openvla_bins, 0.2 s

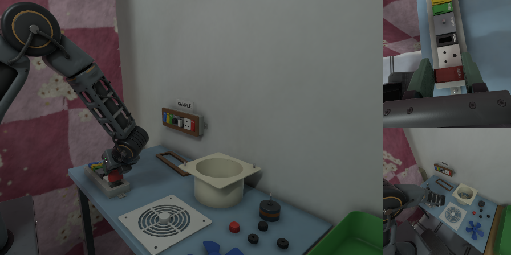R -252 127 841, -48 47 74, 78 -16 61, 44. Base. Camera 1242, -1 -96 -27

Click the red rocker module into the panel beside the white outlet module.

128 130 129 128 127 127 91 128 128 128
